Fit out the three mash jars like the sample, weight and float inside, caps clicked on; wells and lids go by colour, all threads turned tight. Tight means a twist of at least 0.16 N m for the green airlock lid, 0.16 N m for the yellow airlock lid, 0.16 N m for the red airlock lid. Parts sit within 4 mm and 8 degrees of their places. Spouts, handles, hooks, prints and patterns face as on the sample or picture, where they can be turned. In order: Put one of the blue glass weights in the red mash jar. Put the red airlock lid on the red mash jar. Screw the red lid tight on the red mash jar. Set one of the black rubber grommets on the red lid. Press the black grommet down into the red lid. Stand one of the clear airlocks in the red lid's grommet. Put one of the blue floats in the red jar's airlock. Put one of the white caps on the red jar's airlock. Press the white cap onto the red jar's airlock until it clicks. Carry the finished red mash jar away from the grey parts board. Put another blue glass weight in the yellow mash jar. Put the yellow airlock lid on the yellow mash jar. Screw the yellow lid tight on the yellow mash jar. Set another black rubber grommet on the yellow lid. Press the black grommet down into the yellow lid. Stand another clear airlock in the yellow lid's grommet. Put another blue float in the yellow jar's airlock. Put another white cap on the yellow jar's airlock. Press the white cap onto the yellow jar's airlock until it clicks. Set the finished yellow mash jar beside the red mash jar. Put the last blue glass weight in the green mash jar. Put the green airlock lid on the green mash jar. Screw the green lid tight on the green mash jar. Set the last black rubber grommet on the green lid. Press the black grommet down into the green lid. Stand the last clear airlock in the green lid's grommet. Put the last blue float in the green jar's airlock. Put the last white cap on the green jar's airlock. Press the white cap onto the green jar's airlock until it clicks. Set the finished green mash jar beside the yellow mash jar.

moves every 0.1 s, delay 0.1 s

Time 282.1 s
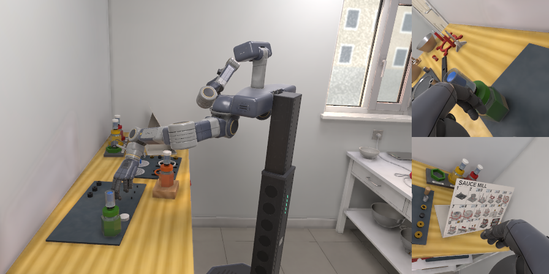C518 R517590713500600500414500551096t515488623i521606624m504606625r487607622l472604602e509577648 L430661531500600500527500596050t515486624i524421625m507421625r490460566l479461559e490587504

L502535505e492521506
L502524503
L502512501
hold
hold
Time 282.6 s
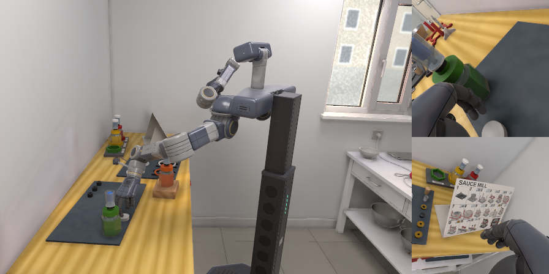C518 R517590713500600500414500551096t515488623i521606624m504606625r487607622l472604602e509578648 L430679533500600500527500596050t515486624i524421625m507421625r490460566l479461559e486597506

hold
L501504500
L500511500
L500514500
L501512500
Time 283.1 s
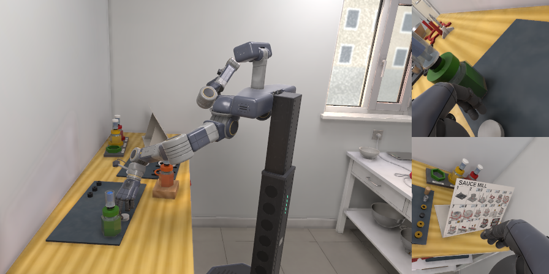C518 R517590713500600500414500551096t515488623i521606624m504606625r487607622l472604602e509578648 L430682533500600500527500596050t515486624i524421625m507421625r490460566l479461559e486599507

L502506500
L502501501
hold
hold
L501499500t500494500i500504500m500504500
Lt500493500i500505500m500505500
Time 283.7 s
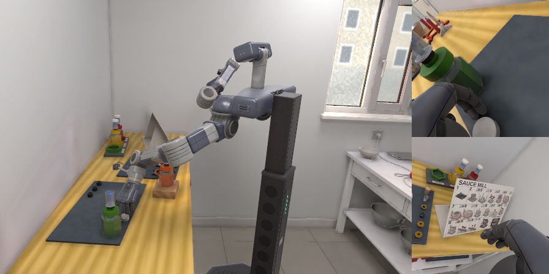C518 R517590713500600500414500551096t515488623i521606624m504606625r487607622l472604602e509578648 L430685533500600500527500596050t515486624i524421625m507421625r490460566l479461559e486601507

Lt500494500i500505500m500505500
Lt500496500i500504500m500505500
Lt500496500i500504500m500505500
Lt500501500i500504500m499500500
Lt500499499i499500500m500501499
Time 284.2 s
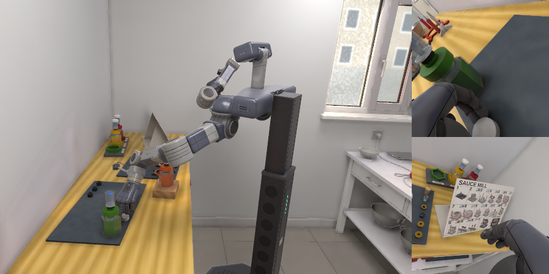C518 R517590713500600500414500551096t515488623i521606624m504606625r487607622l472604602e509578648 L430685533500600500527500596037t515479625i524428625m506428626r490460566l479461559e486601507

Lt501490498i499502500m500505499r500500499l500500499
Lt502482497i499505499m500508498r500500497l500500497
Lt501486498m500507498l501500497
L501498500t501486497i499507498m500508497r500500497
L501490500r500500497l501499497
